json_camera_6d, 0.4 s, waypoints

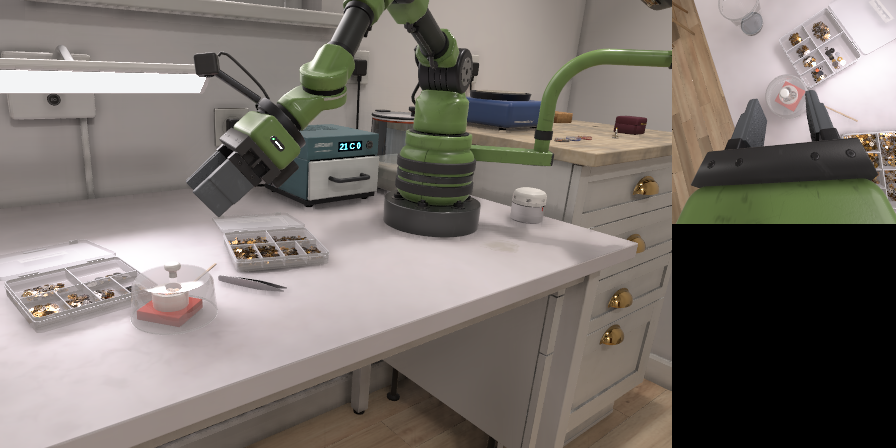R -141 -36 578, -71 69 -11, -38 -25 89, 50. Camera 286, 5 -95 -30
{"arm": {"position": [-0.141, -0.036, 0.578], "rotation": [-0.592, -0.674, -0.441, -0.377, -0.252, 0.891], "gripper": 0.050}}

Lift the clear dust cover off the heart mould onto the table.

{"arm": {"position": [-0.166, -0.005, 0.571], "rotation": [-0.517, -0.712, -0.476, -0.404, -0.287, 0.868], "gripper": 0.050}}
